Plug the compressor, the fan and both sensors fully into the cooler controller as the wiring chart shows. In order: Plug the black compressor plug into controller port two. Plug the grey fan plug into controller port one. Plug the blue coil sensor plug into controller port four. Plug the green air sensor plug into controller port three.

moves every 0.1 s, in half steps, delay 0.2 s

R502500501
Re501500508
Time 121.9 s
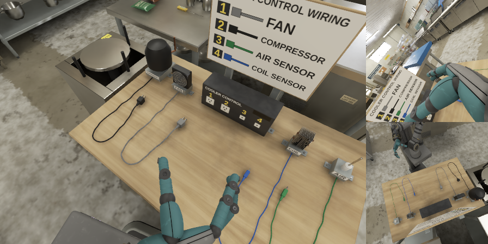C556 R502564272516500599595528485081t513490603i518589604m503590605e394578240

Re502500520
hold
R503500502
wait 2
B502501495
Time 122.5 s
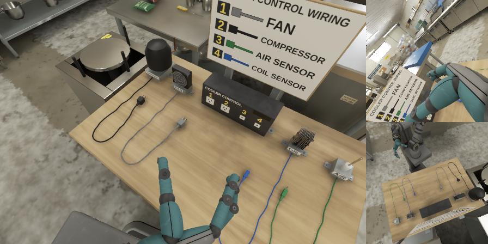C556 R502564272516499599595528485081t513490603i518589604m503590605e394578242

B507506482
B515512465
B522516450
B526518440
B527519436
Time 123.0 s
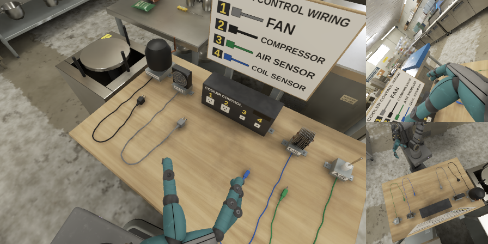C556 R504564271521499598594529480081t513490603i518589604m503590605e394578248

B525519440
B521516451
B514511466
B506504484
hold
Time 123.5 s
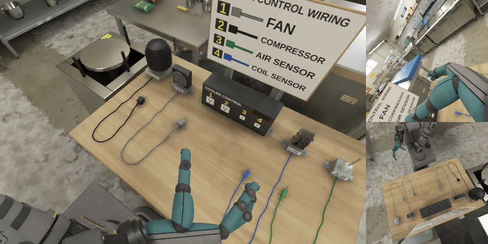C556 R509564272541500591588528461081t513490603i518589604m503590605e397578271

hold
hold
hold
hold
hold
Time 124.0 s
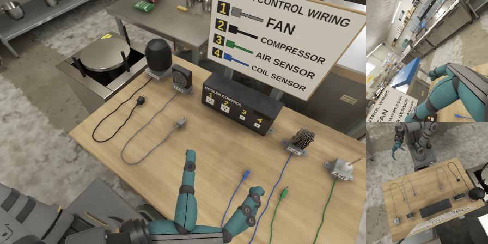C556 R510564271543499590586528459081t513490603i518589604m503590605e398578274

Rm500499500
Ri498500500m500487500
Ri497500500m500460488
Ri496500500m501454471
Ri497500500m502465461
Rm502484469
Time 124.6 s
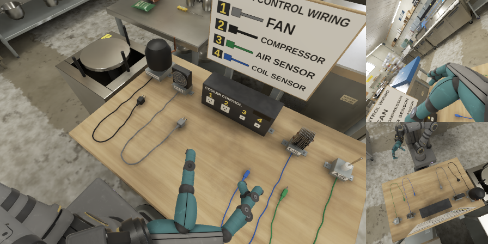C556 R510564271543499590586528459073t513490603i516589604m503561600e398578274

Ri499500500m501495484
hold
hold
R516506509497500501500t500505501i500495501
R532512517496500500500t500511501i500489501
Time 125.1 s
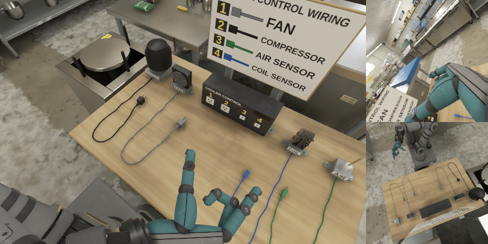C556 R510564271543499590586528459061t513490603i513589604m505537563e398578274

R560524533491500501500t500513501i500489501
R585536545488500502500t500513500i500488500
R606544557486500503500t500511500i500487500
R617550562486500503500t500503500i500496500e580446472
R620550567484498502500t500513499i500487499m500500498e594448471
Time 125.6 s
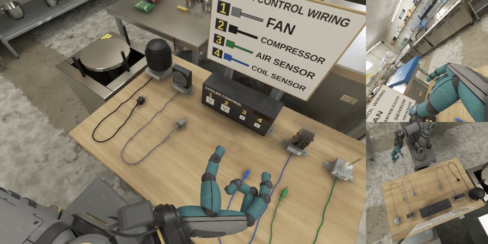C556 R520568276543505590586527457038t513505605i513574605m505536563e402575271

R620552567484500502500t500504500i500497500m500500499e600454471
R609554572484500502500t500503500m500500501
R594554578484500502500m500500501
R561558591484500502500
R529560606482500502500
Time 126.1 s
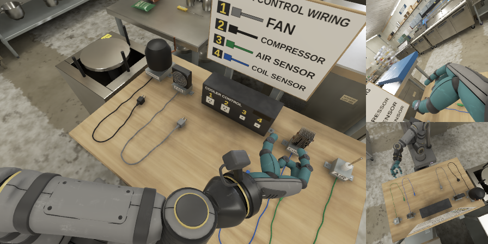C556 R544579290542516589586524455025t513513604i513565605m505536562e421564265

R500562618483500500500
R485562625482500502500
R478564627484500502500
R475564628484500502500
R471564626484498502500
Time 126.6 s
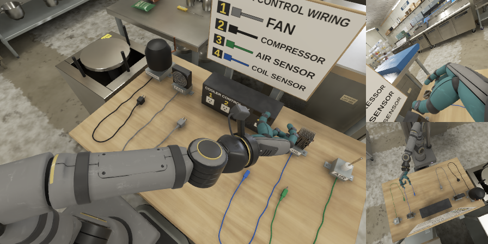C556 R548592312541527587586519453026t513512605i513566605m505536562e431562261

R464564623484498502500
R448564615484498502500
R434564607484500502500
R422562598486500503500
R415562595486500503500
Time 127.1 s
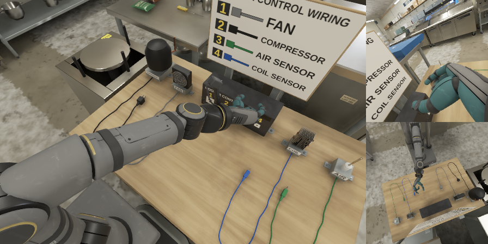C556 R540606338540538584586515452026t513512605i513566605m505536562e442561260

R410564591486498503500
R407564592487498501500
R407564592487498501500
R408562590487500501500
R405564587486500503500
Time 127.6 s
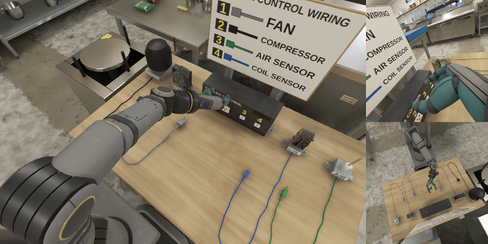C556 R522619357539546579586511451026t513512605i513566605m505536562e455564264

R402562579486500503500
R392560565487498501500
R384558548487498501500e509540575
R375554534488498502500e497536568
R371552526488500502500e488536568
